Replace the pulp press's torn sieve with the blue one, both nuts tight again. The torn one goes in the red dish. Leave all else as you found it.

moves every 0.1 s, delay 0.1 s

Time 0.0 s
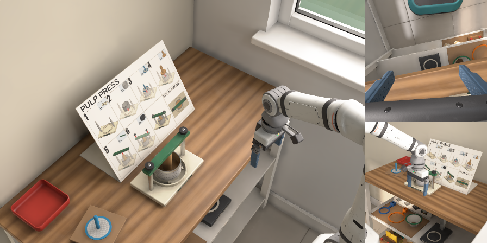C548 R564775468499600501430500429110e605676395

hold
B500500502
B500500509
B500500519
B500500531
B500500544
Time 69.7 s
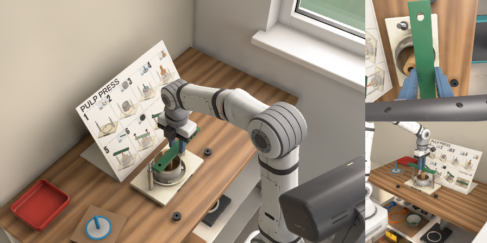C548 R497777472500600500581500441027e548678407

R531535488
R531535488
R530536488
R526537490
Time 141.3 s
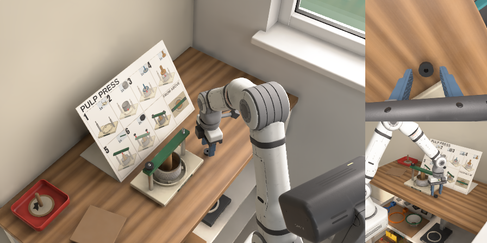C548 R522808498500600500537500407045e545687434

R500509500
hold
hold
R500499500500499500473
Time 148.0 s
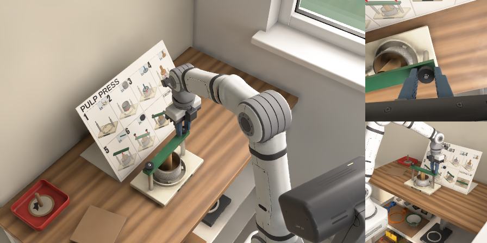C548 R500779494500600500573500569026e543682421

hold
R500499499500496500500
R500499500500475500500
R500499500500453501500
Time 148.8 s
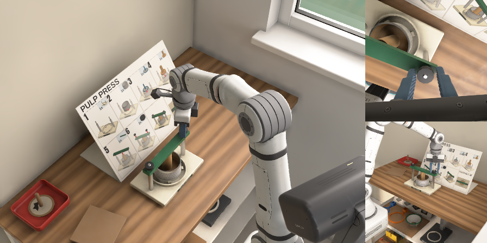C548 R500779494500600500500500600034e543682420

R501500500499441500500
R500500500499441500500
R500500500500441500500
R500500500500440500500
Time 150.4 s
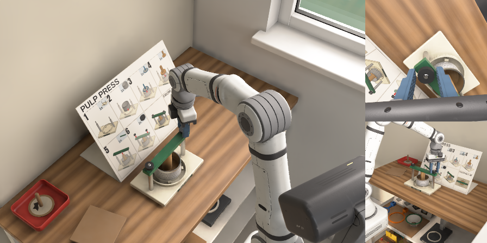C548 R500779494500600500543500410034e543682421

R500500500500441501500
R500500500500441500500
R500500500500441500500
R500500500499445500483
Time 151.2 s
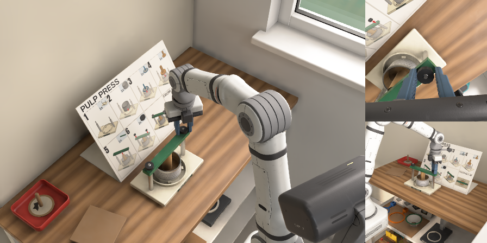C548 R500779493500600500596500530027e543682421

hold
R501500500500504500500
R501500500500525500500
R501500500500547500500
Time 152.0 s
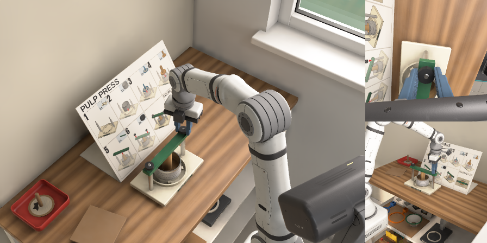C548 R500779493500600500588500452026e543682421

R501500500500560500500
R501500500500559500500
R501500500500559499500
R501500500500560499500
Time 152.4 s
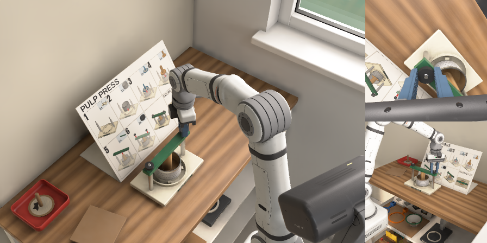C548 R500779493500600500517500401026e543682421

R501500500501560499500
R501500500501559499500
R501500500500559499500
R501500500500559499500
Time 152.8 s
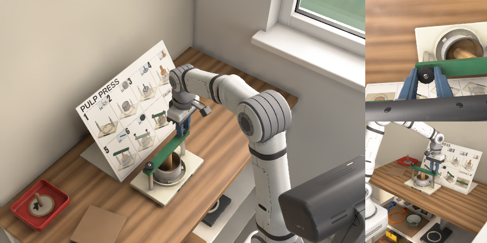C548 R500779493500600500433500426026e543682421

R501500500501559499500
R501500500501560499500
R501500500500560499500
R501500500500559499500
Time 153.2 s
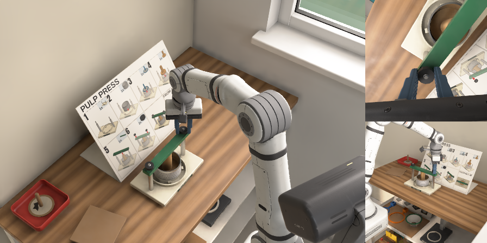C548 R500779493499600500400499495026e543682421

R501500500500559499500
R501500500500559499500
R501500500500559499500
R501500500500559499500
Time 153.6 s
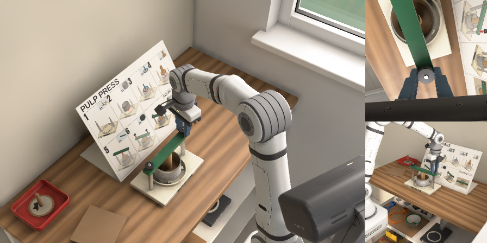C548 R500779493499600500442499582026e543682420

R501500500500559499500
R501500500500560499500
R501500500500560499500
R501500500500555500500
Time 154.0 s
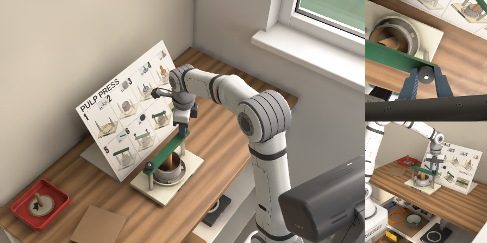C548 R500779493500600500528500596026e543682421

R501500500500534500500
R501499500500512500500
hold
hold
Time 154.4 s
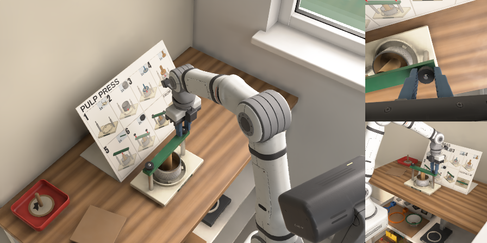C548 R500779493500600500572500569026e543682421

R501499500500500499510
R501499500500500499509
R501499500500499500500
R500500500
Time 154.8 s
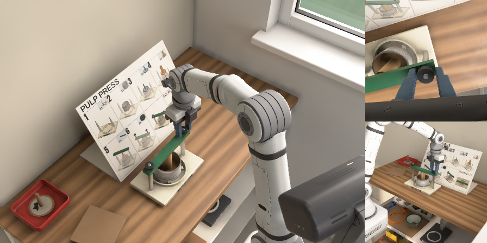C548 R500779493500600500573500568035e543682421

R500500500500496500500
R500500500500475500500
R500500500500453500500
R500500500500443500500
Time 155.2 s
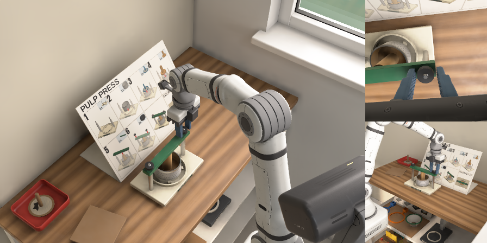C548 R501779494500600500553500585035e543682421

R500500500500441500500
R500500500499440501500
R500500500499440500500
R500500500500441500500
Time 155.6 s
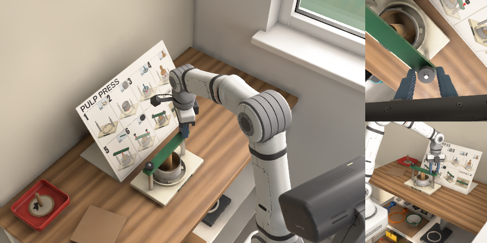C548 R500779493500600500478500598035e543682421

R500499500500441501500
R500499500499441500500
R500500500499441500500
R499500500499441500500
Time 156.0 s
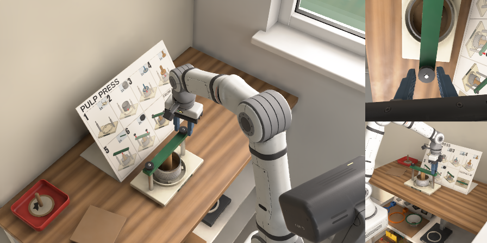C548 R500779494500600500406500533035e543682421

R500500500500441500500
R500500500500440501500
R500500500499440501500
R501500500500441500500
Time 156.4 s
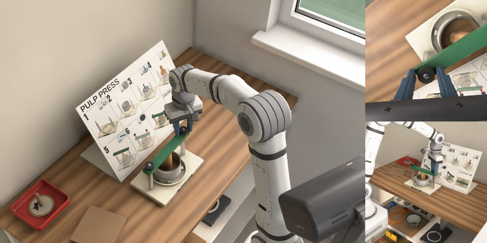C548 R500779494500600500415500447035e543682421

R500500500500441500500
R500499499500441500500
R500500500500441500500
R500500500500441500500
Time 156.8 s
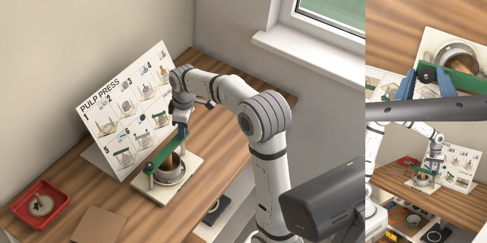C548 R500779494500600500488500401035e543682421

R500500500499441500500
R500500500499441500500
R500500500500441500500
R500499500500440501500
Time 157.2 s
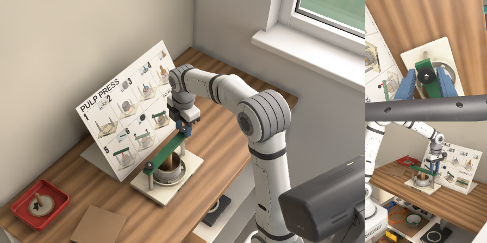C548 R500779494500600500570500429035e543682421

R500499500500440501500
R501500500500441500500
R500500500500445500483
R500500500499466500500
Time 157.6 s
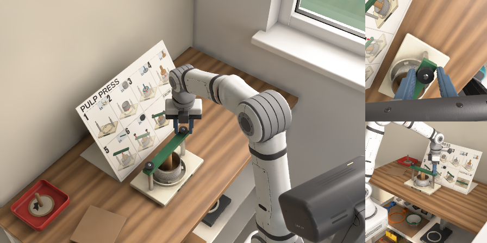C548 R500779494500600500600500510035e543682421

R500500500500488500500
hold
hold
hold
R501499500500504500500
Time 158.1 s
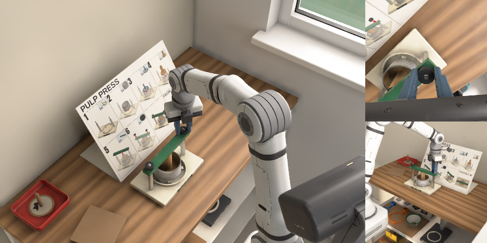C548 R500779494500600500595500530026e543682421

R501500500500525500490
R501500500500547500500
R501500500500558500500
R501500500500560500500
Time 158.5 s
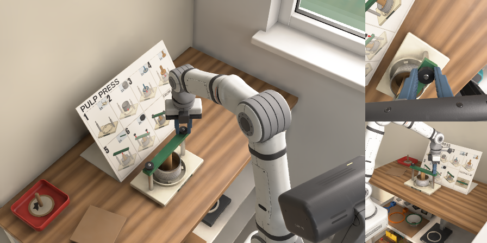C548 R500779494500600500600500494026e543682421

R501500500500559500500
R501500500500559499500
R500500500500559499500
R500500500500559499500
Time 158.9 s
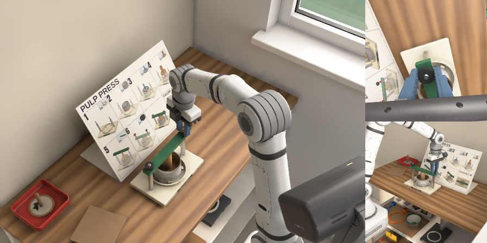C548 R500779494500600500558500418026e543682421

R500500500500560499500
R500500500500560499500
R500500500500559499500
R500500500500559499500
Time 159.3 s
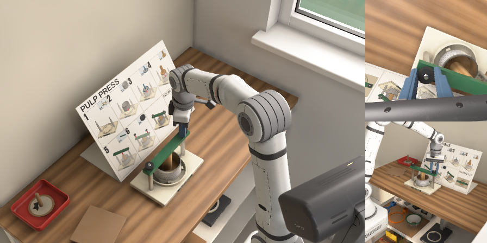C548 R500779493500600500472500404026e543682421

R500500500501559500500
R500500501501559500500
R500500501501560499500
R501500501501560499500
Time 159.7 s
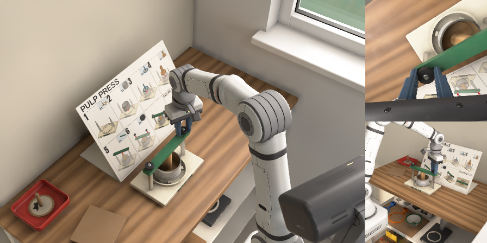C548 R500779493499600500408499462026e543682421

R501500501501559499500
R501500501501559499500
R501500501501559499500
R501500501500559499500
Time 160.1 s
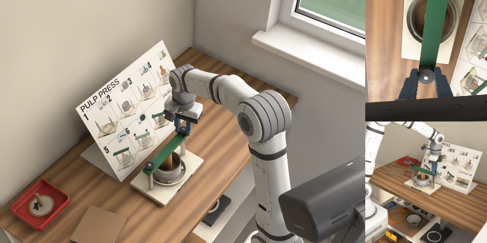C548 R500779493499600500413500549026e543682421

R501500501500559499500
R501500500500560499500
R501500500501560499500
R501500500500559499500
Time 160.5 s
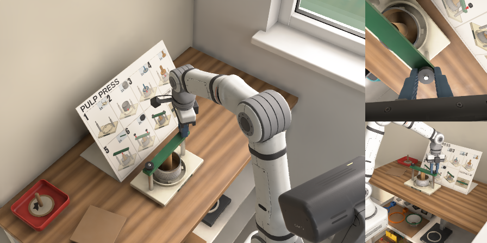C548 R500779493499600500484500599026e543682421

R501500500500559499500
R501499500500555499500
R501499500500534499500
R501499500500512500500
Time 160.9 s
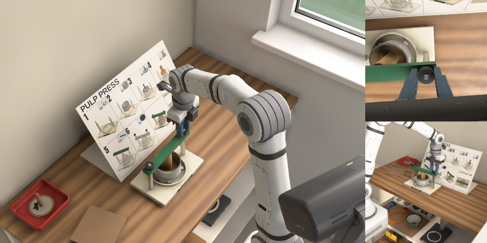C548 R500779494500600500557500582026e543682421

hold
hold
R501499500500500500510
R501499500500500500509
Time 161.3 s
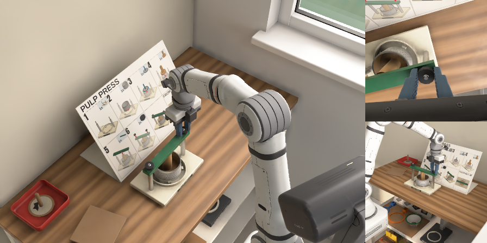C548 R500779494500600500573500568026e543682421

hold
hold
R500500500500486500500
R500500500500463500500
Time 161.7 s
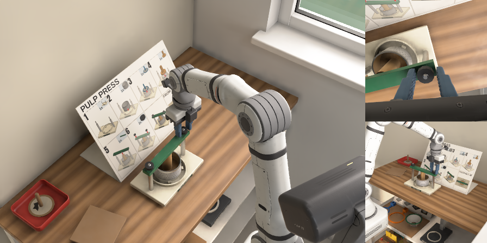C548 R500779494500600500571500570035e543682421

R500500500500447500500
R500500500500442500500
R500500500500441500500
R500500500499441501500
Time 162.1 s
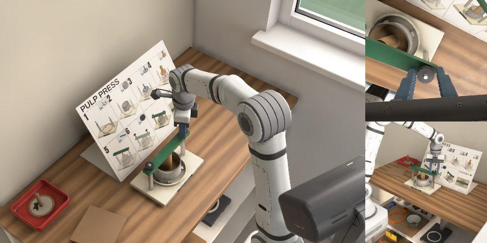C548 R500779494500600500501500600035e543682421

R500500500499442500500
R500500500500442500500
R500500499500441500500
R500499500499441500500
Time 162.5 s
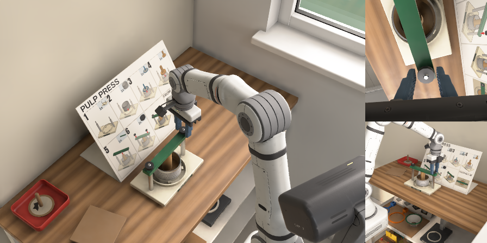C548 R500779494500600501423500564035e543682421

R500499500499442500500
R500500500499442500500
R500500500500441501500
R500500500500441501500
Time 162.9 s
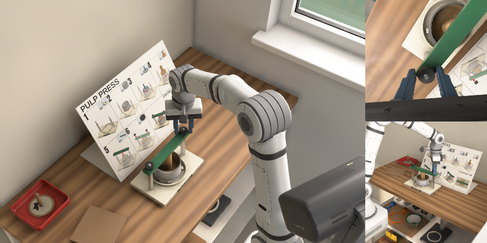C548 R500779493500600500402500481035e543682421

R500500500499442500500
R500500500499442500500
R500500500500441500500
R501499500500441500500
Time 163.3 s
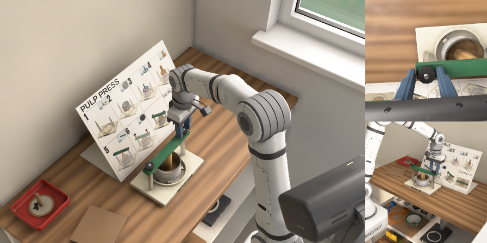C548 R500779494500600499443499418035e543682421

R500499500500441500500
R500500500500442500500
R500500499500442500500
R500500500499441501500
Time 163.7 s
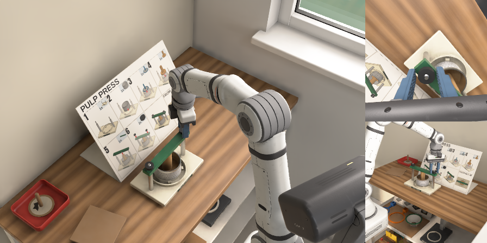C548 R500779493500600500538500408035e543682421

R500500500499441501500
R500500500500442500500
R500500500500442500500
R500500500500441500500
